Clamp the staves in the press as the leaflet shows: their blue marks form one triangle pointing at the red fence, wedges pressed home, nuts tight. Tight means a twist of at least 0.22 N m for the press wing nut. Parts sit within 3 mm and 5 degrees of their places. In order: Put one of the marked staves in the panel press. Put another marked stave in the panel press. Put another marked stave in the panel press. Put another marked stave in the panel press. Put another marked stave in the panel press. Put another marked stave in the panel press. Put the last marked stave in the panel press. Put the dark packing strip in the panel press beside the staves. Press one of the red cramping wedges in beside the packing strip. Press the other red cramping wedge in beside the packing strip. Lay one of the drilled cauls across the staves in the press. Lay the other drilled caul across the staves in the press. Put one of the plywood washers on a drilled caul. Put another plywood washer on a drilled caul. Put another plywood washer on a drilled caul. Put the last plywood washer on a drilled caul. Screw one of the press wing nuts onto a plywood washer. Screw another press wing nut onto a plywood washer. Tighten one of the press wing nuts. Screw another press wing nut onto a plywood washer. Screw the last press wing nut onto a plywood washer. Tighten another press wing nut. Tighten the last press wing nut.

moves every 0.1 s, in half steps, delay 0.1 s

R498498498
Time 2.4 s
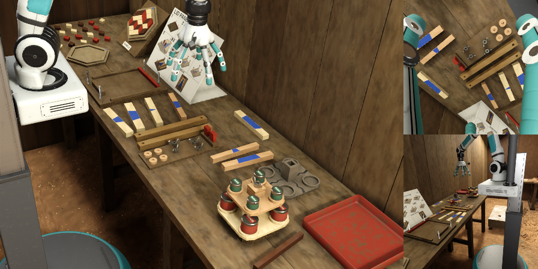C534 R503665586500600500453500588158t500410647i585472647m553573647r447573647l415472647e411560574

Ri502499499l498499499
Ri510497495l490497495
Ri519494489l481494489
Ri518494489l482494489
Ri516495489l484495489
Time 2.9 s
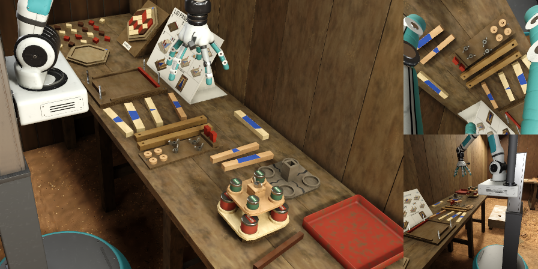C534 R502664586500600500453500588158t500410647i598468640m553573647r447573647l402468640e410560574

Ri512496491l488496491
hold
hold
R498500500
R493508507500504500500t500504500m498497500r502497500
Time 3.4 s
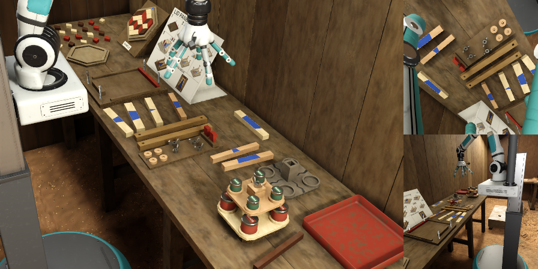C534 R502664586500600500453500588158t500410647i613463629m553573647r447573647l387463629e411560574

R489516514500506500500t500507500m496494500r504494500
R482524524500510500500t500510500m494492500r506492500
R478532531500514500500t500510500m494492500r506492500
R477536537500518500500t500509500m494492500r506492500
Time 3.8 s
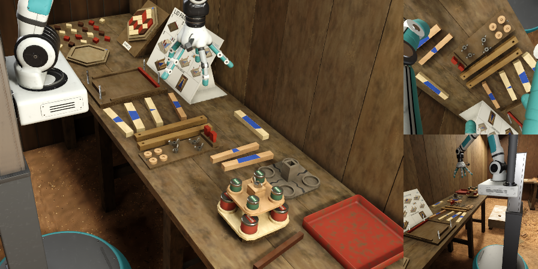C534 R500668590500600500457500590149t500417647i613463629m549567647r451567647l387463629e411560574

R474540542502522500500t500507500m494491500r506491500
R474542542502524500500t500505500m494491500r506491500
R471542540500526500500t500505500m494491500r506491500
R471540540500528500500t500506500m494491500r507491500
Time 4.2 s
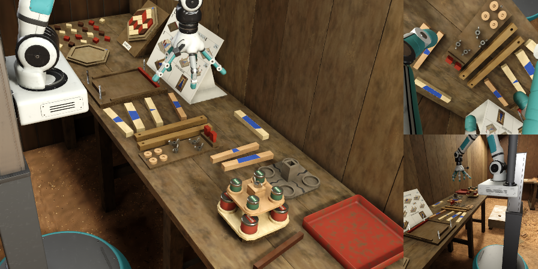C534 R495677599500600500472500596125t500428647i613463629m541556647r459556647l387463629e412560577

R474540542502530500500t500507500m493491500r507491500
R475540540502530500500t500508500m493491500r507491500
R475538540500530500500t500508500m493491500r507491500
R473538540500530500500t500508500m493491500r507491500
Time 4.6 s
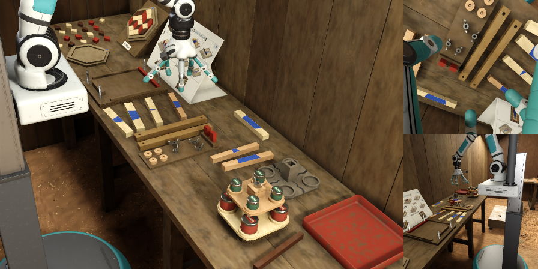C534 R490686608500600500493500600102t500436647i613463629m533546647r467546647l387463629e414561580

R475538540502532500500t500508500m493491497r507491497
R475538538502532500500t500509500m493490493r507490493
R475538538500532500500t500510500m493490490r507490490
R475538538500532500500t500510499m494491488r506491488
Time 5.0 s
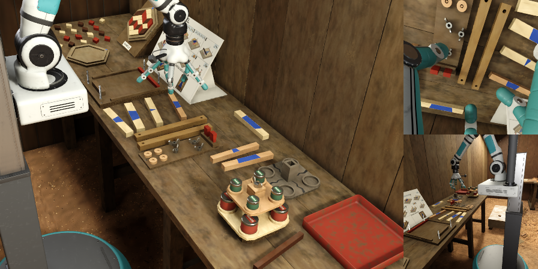C534 R485695617500600500517500599077t500446647i613463629m525534644r475534644l387463629e417563584

R475538538502534500500t500511495m494492492r506492492
R475538538502534500500t500511492m498497496r502497496
R475538538502532500500t500511489m498497499r502497499
R475538538500532500500t500510490
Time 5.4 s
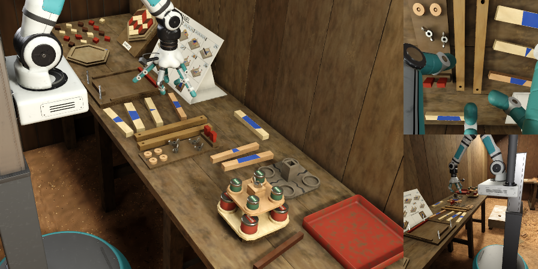C534 R479703626500600500541500591051t500460642i613463629m518524633r482524633l387463629e420565590

R475536538500534500500t500509495m498498499r501498499
R475538538502532500500t500506499i498501502m495493496r505493496l502501502
R475538538502532500500t500497501i500501500m499500500r500499500l500501500
R475538538502532500500t500499499i500500499m501501501l500500499
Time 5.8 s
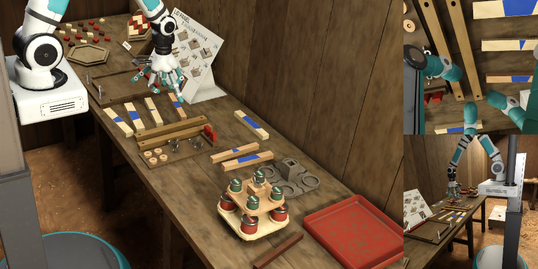C534 R473713635500600500564500577036t500472634i612464630m515520631r485520631l388464630e424570599

R475538540502530500500t500501498i501499499r498503502l499499499
R475540540500530500500t500504497i499500501m498497498r502497498l501500501
R475540540500528500500t500502499i501500500m500501500r500501500l499500500
R473540540502528500500
